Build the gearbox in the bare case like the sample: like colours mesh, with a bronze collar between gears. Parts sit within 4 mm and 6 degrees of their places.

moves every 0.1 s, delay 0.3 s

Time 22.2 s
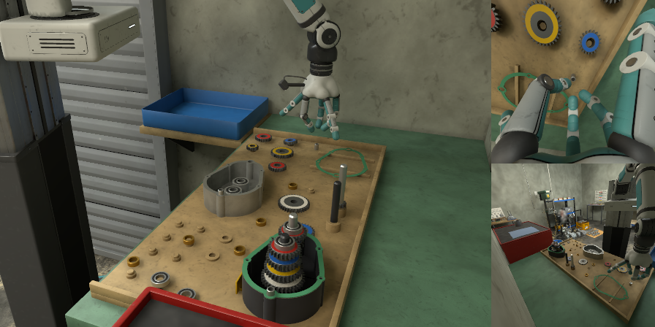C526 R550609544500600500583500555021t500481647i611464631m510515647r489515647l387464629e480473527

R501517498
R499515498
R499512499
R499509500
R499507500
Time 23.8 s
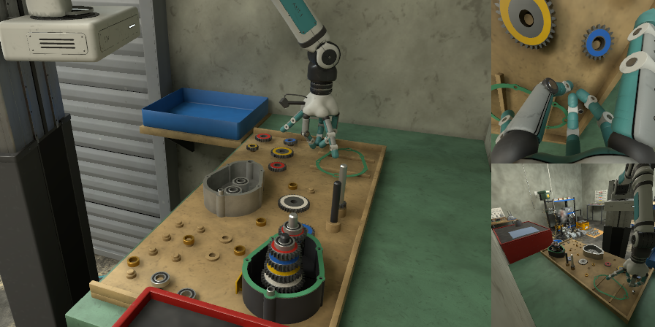C526 R551622544500600500584500555007t500489647i611464631m507510647r493509648l387464629e483483528

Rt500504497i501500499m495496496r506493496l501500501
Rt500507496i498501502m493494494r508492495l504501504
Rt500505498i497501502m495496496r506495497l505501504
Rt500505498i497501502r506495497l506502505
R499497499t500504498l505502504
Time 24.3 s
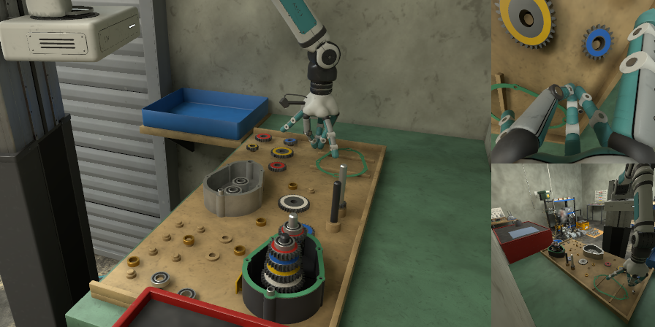C526 R551621544500600500584500555000t500493647i611464631m506505649r494504651l388464629e483483528

R499491499501501500500t500500498i504499497m497499497r504498498l501500501
R500485499501503500500t500493499i507497494m501505498r499505498l496499497
R501485500500507500500t500488500i507498494m505511500r497507496l493498494
R503489500500512500500t500489500i504499497m504509498r494512498
R504492501500516500500i503499497r495509498
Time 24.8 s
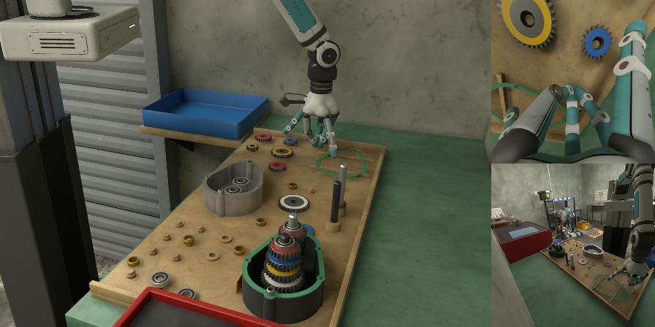C526 R551619544500600501584499554000t500493647i605466636m507506649r494505651l394465635e483481527

R505495500500518500500
R505496501500518500500i503499497m501501500
R505496500500518500500r500501500
R505495501500518500500
R505495501500519500500
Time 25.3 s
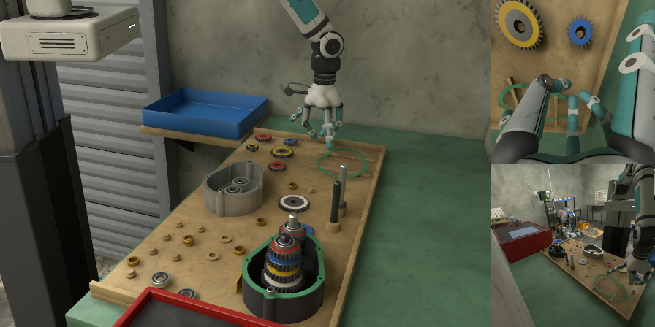C526 R554615544500600501596500529020t500482646i610464632m511515646r489515647l387464629e483480527

R505495501500519500500
R505496500500518500500
R505496500500518500500
R504496501500518500500
R505495501500518500500
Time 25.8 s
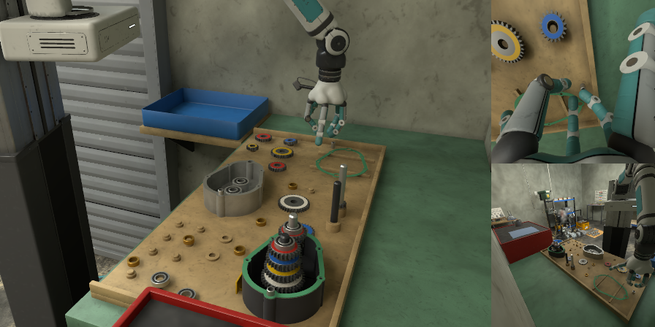C526 R557613545500600500600500494021t500482646i612464630m511515647r489515647l387464629e483481528

R505495501500518500500
R505496500501518500500
R505496500501518500500
R504496500500517500500
R504496501500515500500
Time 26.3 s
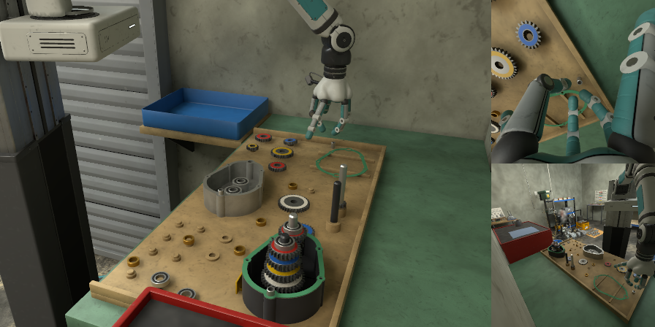C526 R560611546500600500592500460021t500482646i612464630m511515647r489515647l387464629e483483528

R503496501500512500500
R502497500500509500500
R500498499500505499500
R499499499
R499499499500501500500
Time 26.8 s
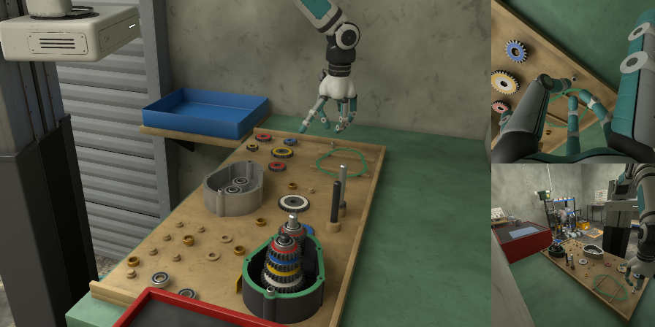C526 R563610547500600501577501436021t500482646i612464630m511515647r489515647l387464629e484485528

hold
hold
hold
hold
R499505499500502500500
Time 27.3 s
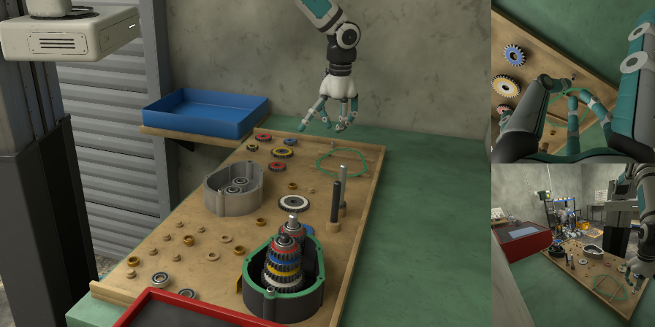C526 R563610547500600500575500433021t500482646i612464630m511515647r489515647l387464629e484485528

R499513499500505500500
R499517499500506500500
R500515500500505499500
R499514499
R498512499
R499509499
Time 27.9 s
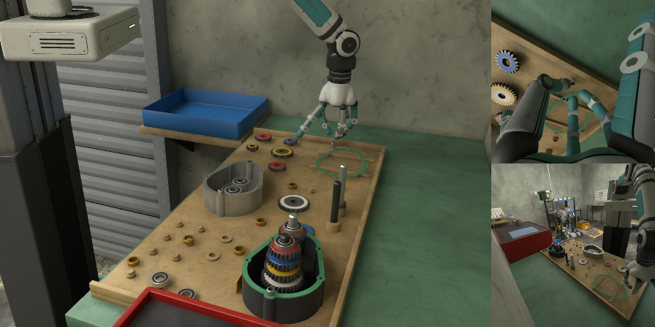C526 R563616547500600500569500428021t500482646i612464630m511515647r489515647l387464629e485490528

R499506500
R499503499
R499500499
hold
Rt500501500i501500499m499499500r501498500
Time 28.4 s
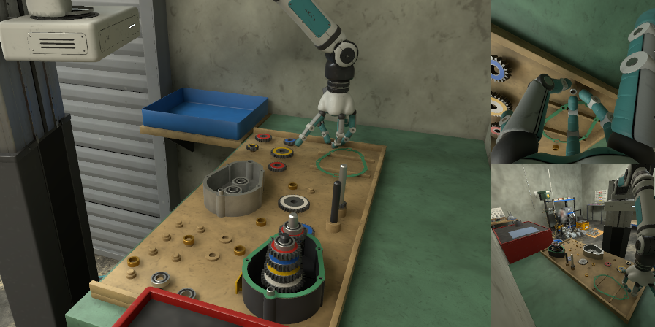C526 R563622547500600500569500428021t500482646i612464630m511515647r489515647l387464629e485494528

Rt500505500m497496500r503496500
Rr503496500
Rt500505500i502499498m497496500r503495500
Rt500505500m497496500r503495500
Rt500505500m497496500r503495500
Rt500500499m499499499r502498499
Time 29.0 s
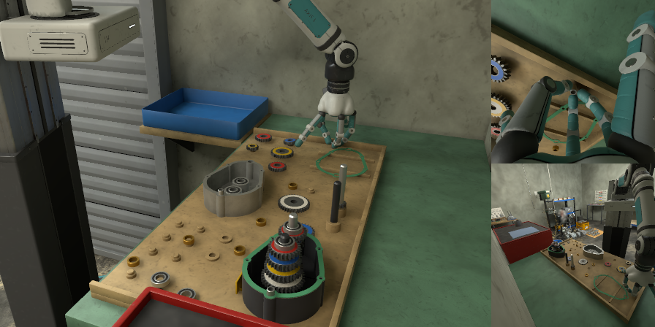C526 R563622547500600500569500428012t500486646i611464631m509511647r492512647l387464629e485494528

Rt500503497i499500500m497497497r503496497l502500501
Rt500507495i496501503m496495495r505494495l506502505
Ri493502506m496495497r504495496
Ri494502505l506502505
Ri495502504l506502505
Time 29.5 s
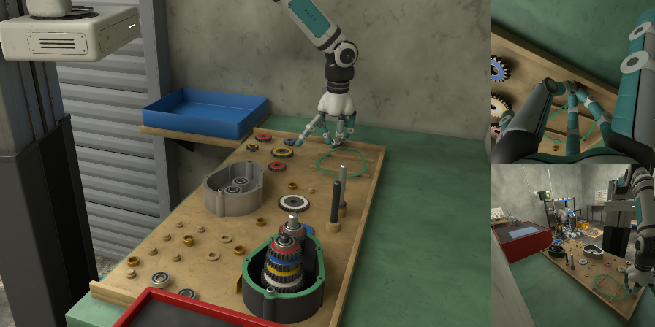C526 R563622547500600500569500428008t500487646i609464632m507510646r493509647l389464631e485494528

Rt500506497l506502505
Ri498501501l506502504
Rl506502504
R499497499l507502504
R499490499l507502504
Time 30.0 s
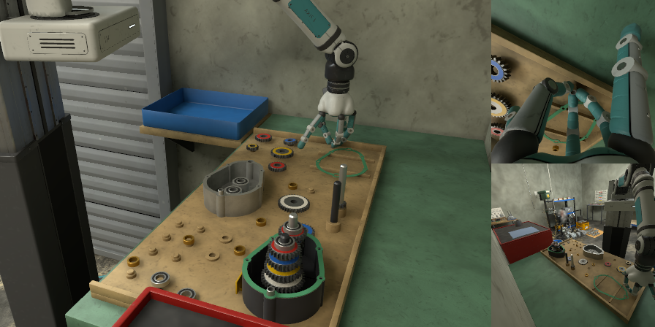C526 R563622547500600500569500428008t500488646i599468640m508509647r493509647l398467638e485494528

R497483497r503495497l507502504
R486480489
R475481479l505502503
R466484472500499500500
R461488468500498501500
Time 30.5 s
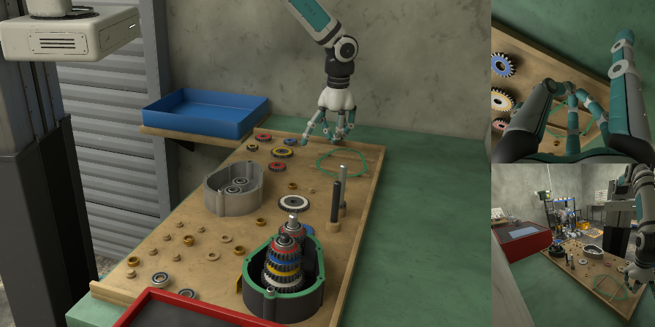C526 R561616545500600500569500428008t500488646i595469643m507509647r493509647l407470643e484487527

R459490466500498501500
R459490465
R458490466500499500500
R458490466500498500500
R459490466
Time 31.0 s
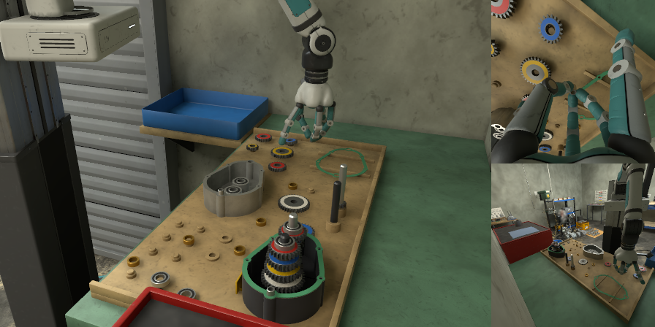C526 R541609528500600501571500429008t500488646i595469643m507509647r493509647l411471645e479466519

R459490466500498501500
R459490466
R460491466499499500500
R462493468499499500500
R465496471500498500500
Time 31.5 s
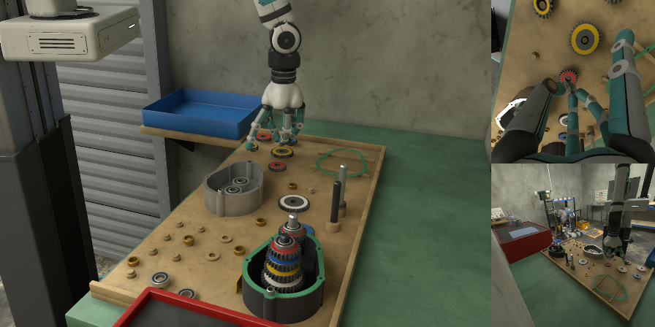C526 R519604509500600501573500432008t500488646i595469643m507509647r493509647l411471645e471451508

R475503479
R485509488
R493509495
R498505498
R499502500
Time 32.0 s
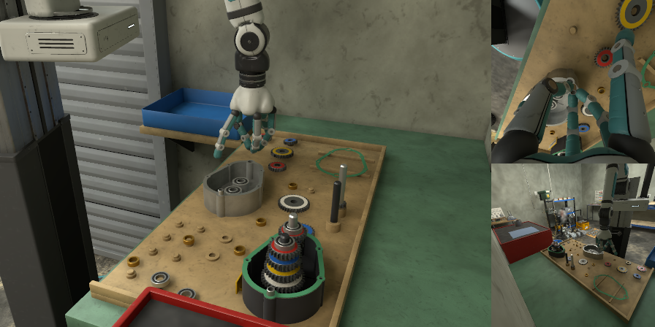C526 R503605496501600501574500433008t500488646i595469643m507509647r493509647l411471645e467447500

hold
hold
hold
hold
R499502499498500500500
R499504500497500499500
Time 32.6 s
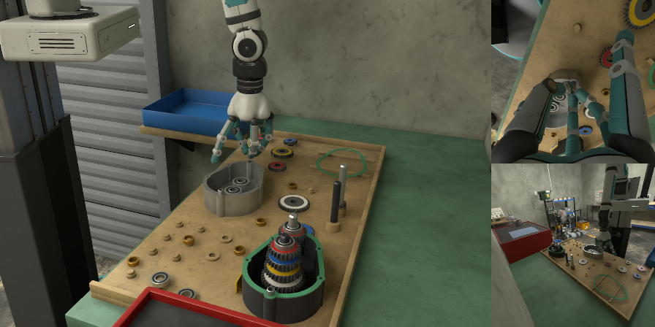C526 R503606496501600500574500433008t500488646i595469643m507509647r493509647l411471645e468448500

R500504501
R500503500
R499503499
R498503499
R499502499
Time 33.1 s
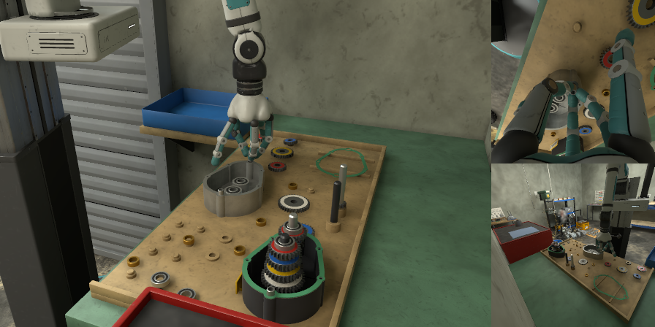C526 R503608496502600498574497433008t500488646i595469643m507509647r493509647l411471645e469449501

R499502499
hold
hold
R499503499t500509495i505498496m496494495r504494496l498499499
R499504499t500516490i507498495m491488491r508488491l496498498
R498505500t500524483m487482485r513482485l497499498
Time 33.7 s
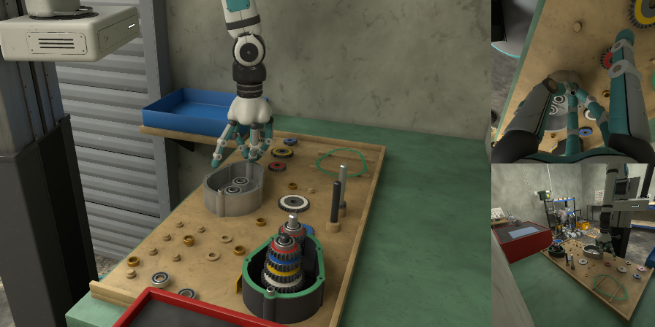C526 R503609496502600498574497433007t500488646i595469643m507509647r493509647l411471645e470450501

Rt500519488i504498497m490486490r510486490l499500499
R499501499t500506497i501500500m497495497r503495497l501501501
R499498499t500499500i498500501m501501500r500501500l502501501
R499492500502500501500t500499500m501501500r499501500
R498487500503500501500t500499500r499501500
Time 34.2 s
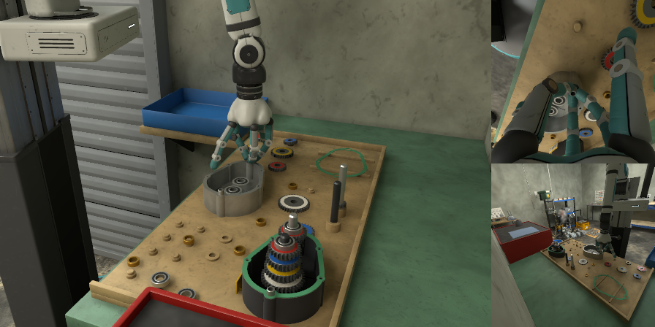C526 R503610496502600498574497433006t500489646i597469642m507509646r494508646l408470644e470451501

R498489500502500501500t500499500m500501500
Rt500497500i505499497m502502500r498503500l492497496
Ri512496492m502503500l485495491
Rt500501500i517495486m499500500r501499500l478493485
R499499499t500504501m498498501r503497501
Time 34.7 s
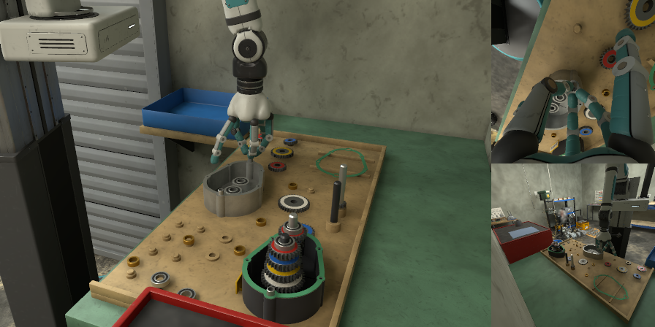C526 R503606496500600500574500433010t500487646i595469643m508510646r492510646l410471645e468448500

Rr503497500
Rt500505500m497496500r504496499
Rt500505500m497496500r504495501
Rt500505500m496495500r504495501
Rt500505500m495495501r505495501
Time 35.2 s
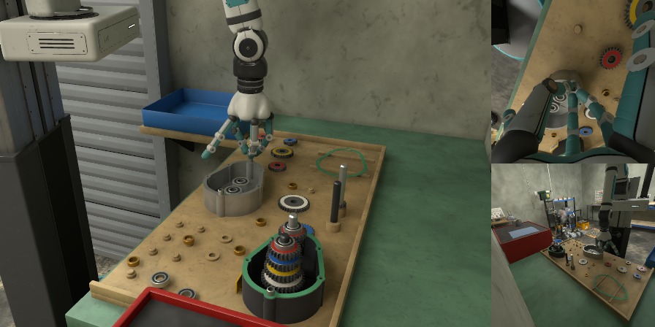C526 R503606496500600500574500433008t500488647i612464630m508510647r493509647l388464630e468448500

R499502499t500503498m494494500r505495498
R499504499t500511493i499500501m491491492r511488494l502500502
R498506500t500515491i495501504m490489489r512486491l507502506
R497508500t500508496i494502505m494495494r508493496
R497510501t500504498i494502505m496498497r507496497l506502505
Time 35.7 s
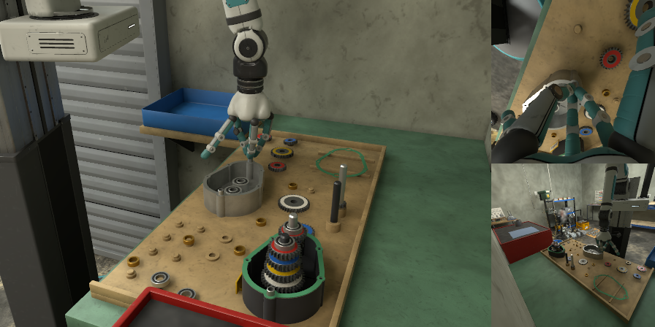C526 R503607496500600500574500433000t500493647i612464629m506505650r494505650l387464629e468449500

R498512501t500507496m494496496r508495496l505502504
R497515501m494496496l503501502
R497517501t500506497i499500501l501500501
R497519501
R497520501l499499499
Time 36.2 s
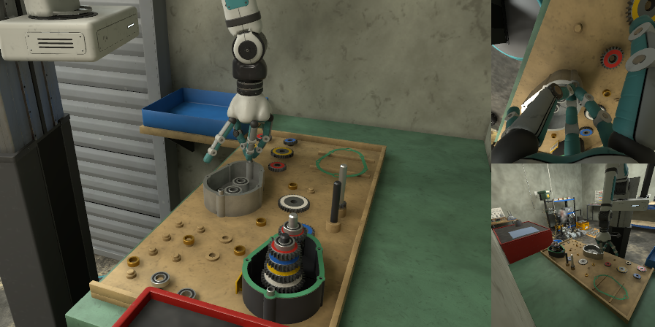C526 R503608496500600500574500433000t500494646i606466634m506505648r494503650l395466636e469449500

Rl496499497
R498520500
hold
hold
hold
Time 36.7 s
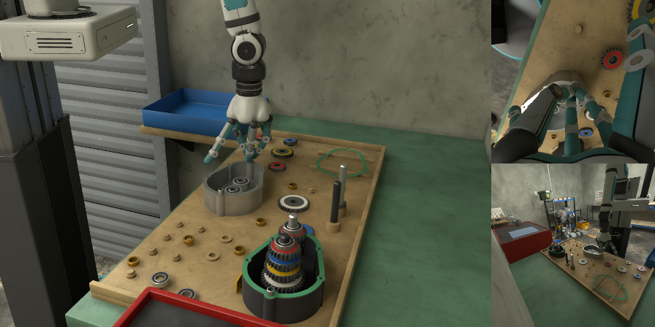C526 R503608496501600500574500433000t500496645i605465635m507507648r492504651l395466636e469450500

R498509500
R499499499t500503499i501500500m495496497r508494496
R499492499t500501499i501500500m498499499r503498499
R499486500t500501499i499500500m500501500r499500500l501500500
R499485500t500496500i502499498m501502500r497506499l498499498
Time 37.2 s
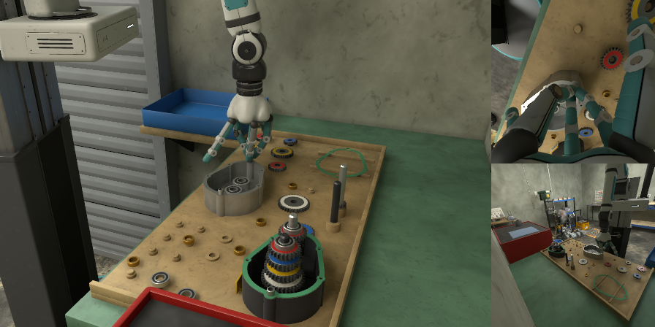C526 R503608496500600500574500433000t500496646i606465635m507506648r492504651l392465634e468449500

R498489500t500493500i505499496m502504499r497509498l496499496
R499494499t500489501i506498495m504506499r498509498l493498494
Rt500490501i504499496m504507499r497509497l493498494
R500499499i502499498m503505500r498505498
Ri502499498l497499497
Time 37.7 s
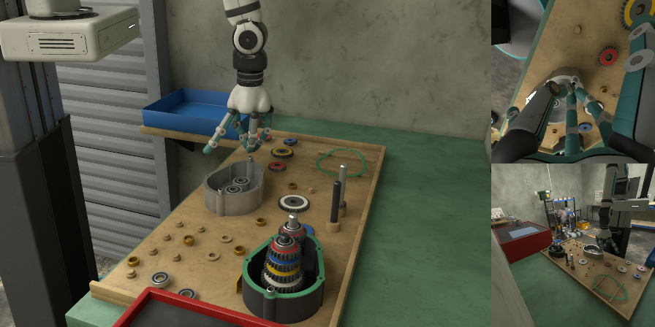C526 R503602496500600500574500433009t500489646i610464632m508510647r491510649l392465634e465445500

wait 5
R499500500
hold
hold
hold
R500508500t500502499m499499499r501499499
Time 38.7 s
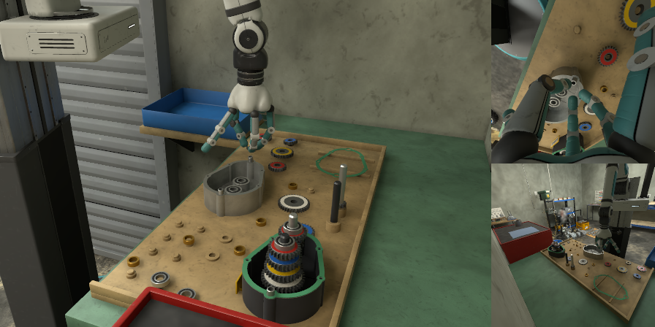C526 R503602496500600500574500433020t500482647i612463629m511514647r489514647l389464631e465445500

R500515500t500507497i498501502m496496498r504496498l500500499
R500512500t500503500i501500500m498498500r502498500l498499498
Rt500503501m498497501r502497501l498499498
Rt500502502m498498501r502497501
Rt500504500m497496500r503496500
Rt500505500m497495500r503495500
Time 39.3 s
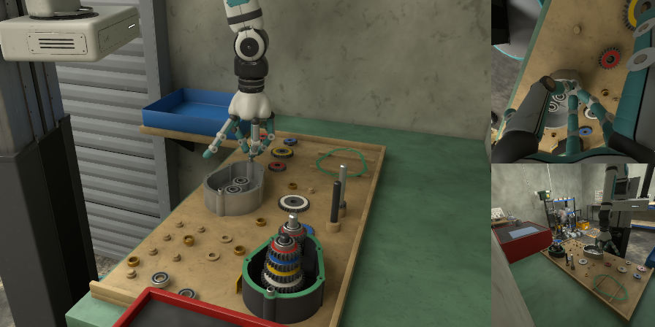C526 R503607497500600500574501433013t500487646i613463629m509512646r491512646l390464632e468448500

Rt500505500m497495500r503495500
Rt500505500m496495500r504495501
Rm495494501r505494501
R499502499t500511494i497501503m492491493r508491493l501500500
R499505499t500520486i494502505m486483486r515483486l503501503
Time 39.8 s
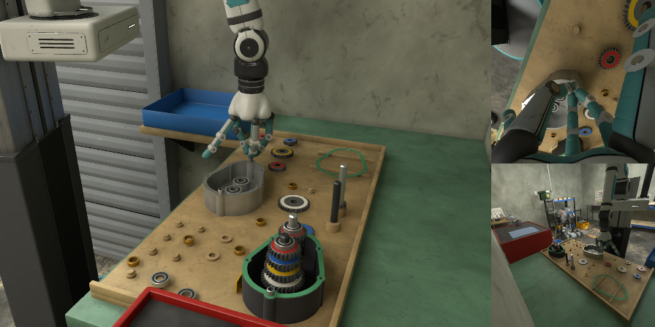C526 R503607497500600500574500433002t500492647i613463629m507507648r493507648l388464630e468448500

R498506500t500523483i494502505m484482483r517481483l507503506
R498507500t500515490i494502505m488487490r513486490l509503507
R498510500t500511494i494502505m491491493r510490493l507502505
R497513500500500500500t500506497i494502505m493494496r507493496l503501502
R497516501t500505497m494495496r507494496
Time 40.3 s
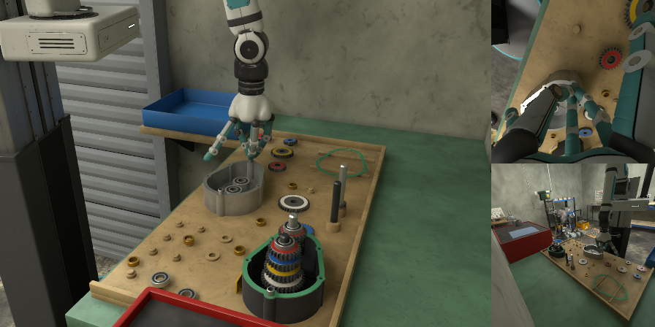C526 R503608496500600500574500433000t500496646i608465634m506505648r494505649l394466635e469449500

R496519501i500500499l499500499
R496520501i503499498l497499498
R495522501
Ri503499498l497499497
Ri503499498l498499498
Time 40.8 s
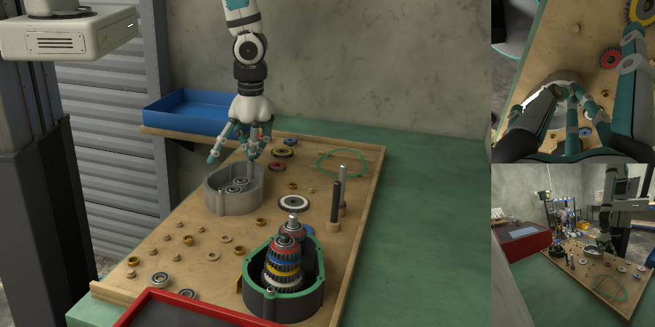C526 R504608496501600500574499433000t500495646i602467638m507505649r494504649l398467638e469450500

hold
Ri503499497m493495496
hold
hold
Ri499501501
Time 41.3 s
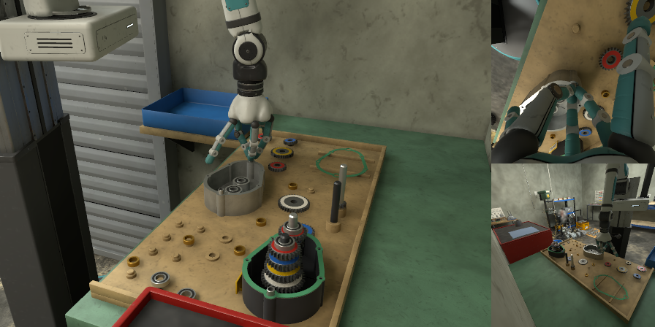C526 R503608496501600500574499433000t500495646i607465635m507505649r494504649l395466635e469450500

hold
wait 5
R497510499
R499499499t500506498
R499491500t500502498i501499499m495498496r504498497l498499498
R498485500t500501499i504498496m496499497r503499497l495499496
